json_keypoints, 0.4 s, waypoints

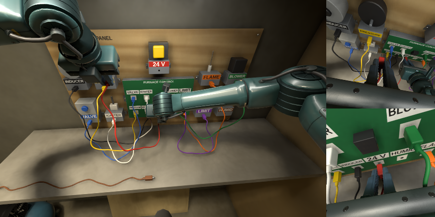R 578 14 121, 71 7 -70, 8 -100 -2, 12. L 478 165 321, 64 6 -77, 9 -100 -1, 12. Base. Head 0 35. Camera 116 0 479, 82 0 -58, 0 -100 0
{"right": {"points": [493.3, 5.0, 204.6, 577.1, 29.7, 120.9, 579.8, -1.9, 120.3]}, "left": {"points": [401.6, 158.0, 412.9, 479.5, 149.7, 320.6, 476.6, 181.3, 320.7]}, "base": [0.0, 0.0, 0.000], "head": [0.000, 0.619]}

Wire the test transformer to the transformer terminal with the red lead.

{"right": {"points": [513.0, 5.5, 203.7, 597.5, 24.0, 120.0, 599.1, 4.0, 119.6]}, "left": {"points": [402.9, 158.2, 412.4, 480.1, 155.7, 320.0, 478.3, 175.6, 320.1]}, "base": [-0.1, 0.0, 0.000]}
